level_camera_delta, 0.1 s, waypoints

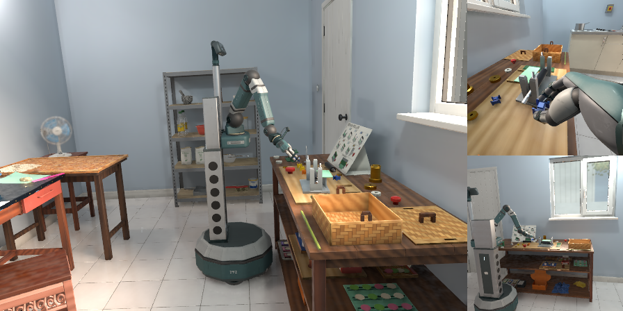R 332 412 1875, 65 76 -9, -14 0 -99, 21, tips 15 28 125, 23 63 126, 6 65 124. Base. Camera 543, -1 20 98, 100 5 0

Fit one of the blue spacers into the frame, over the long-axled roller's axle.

R512473483500499501485t501510498i499494498m501496499 B501500500
